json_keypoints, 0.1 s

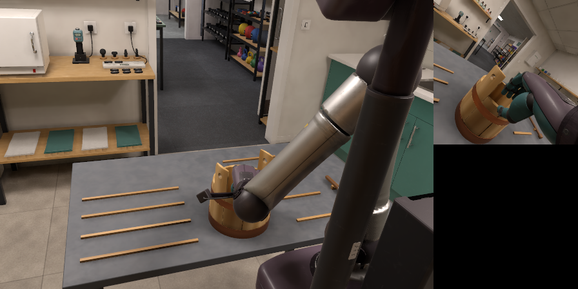R 348 146 179, 50 -21 -84, 80 -26 54, 26, tips 15 26 124, 21 67 125, 4 67 125, -12 68 122, -28 69 109. Base. Camera -364 478 729, 83 -30 -47, -31 -95 7
{"arm": {"points": [287.8, 171.3, 279.4, 329.5, 152.5, 166.1, 366.2, 140.5, 191.0], "thumb": [15.2, 26.3, 124.0], "index": [21.0, 67.2, 125.4], "middle": [3.7, 67.3, 125.0], "ring": [-12.4, 67.9, 121.5], "little": [-27.7, 69.5, 109.2]}, "base": [0.0, 0.0, 0.000]}

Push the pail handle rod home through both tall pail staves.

{"arm": {"points": [283.0, 174.5, 304.2, 324.7, 155.6, 190.9, 361.4, 143.7, 215.7], "thumb": [15.2, 25.8, 124.0], "index": [21.1, 67.1, 125.4], "middle": [3.7, 67.4, 125.0], "ring": [-12.4, 68.1, 121.6], "little": [-27.7, 69.7, 109.3]}, "base": [-0.1, 0.0, 0.000]}
